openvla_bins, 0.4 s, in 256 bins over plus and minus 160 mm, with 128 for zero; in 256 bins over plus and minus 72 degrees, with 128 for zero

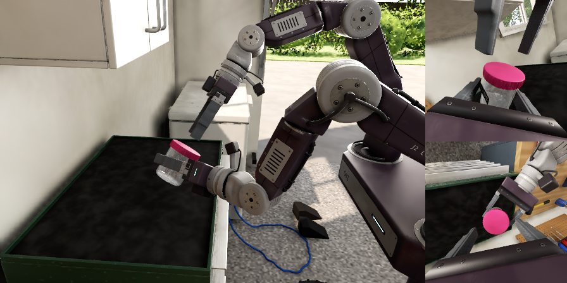R -42 -24 767, -53 85 4, 11 12 -99, 100. L -102 56 774, -76 -20 62, 56 30 77, 79. Camera 515, 2 -91 -41

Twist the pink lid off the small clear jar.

123 136 128 128 128 128 232 128 128 128 128 128 128 161
